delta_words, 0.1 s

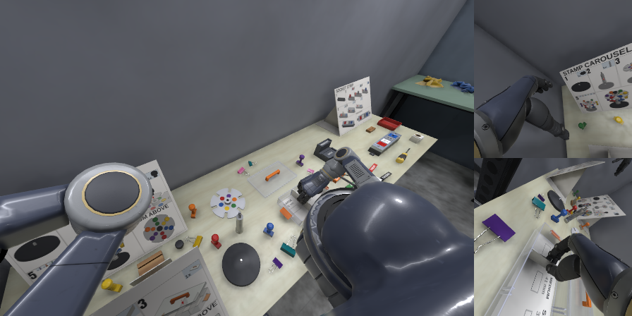R 284 631 419, -18 98 11, -84 -10 -53, 1, tips 15 37 124, 24 53 125, 7 54 125, -10 43 56, -22 42 51. L -491 295 65, -1 100 0, 81 0 -58, 96, tips 15 12 123, 21 -106 124, 4 -106 125, -13 -107 122, -28 -104 102. Base. Camera 669, 0 68 73, 100 0 0

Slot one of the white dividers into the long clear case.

R right 0 open 8t500495500i500506500m500507500r500499502l501499502 L right 0 B500500500
